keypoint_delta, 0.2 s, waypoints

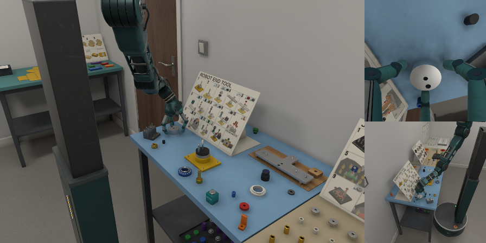R -55 657 1270, -1 100 -1, -96 -1 28, 77, tips 0 -47 153, 40 23 152, -41 23 153. Base. Camera 1529, -1 44 90, 100 2 0

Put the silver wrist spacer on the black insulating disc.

R499500499505500499497500501t500500500i500500500m500500500 B500500500
